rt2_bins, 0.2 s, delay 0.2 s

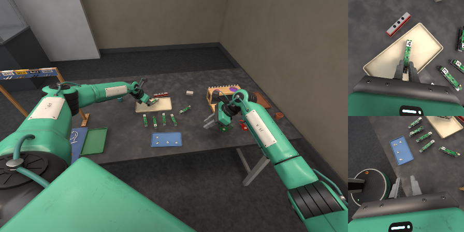R 631 157 164, -19 54 -82, 94 33 0, 26. L 723 578 45, 51 -13 -85, -24 -97 1, 14. Camera 127 44 725, 60 35 -72, 50 -86 0

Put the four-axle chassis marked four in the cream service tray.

0 128 128 128 128 128 128 195 128 128 128 128 128 128 255
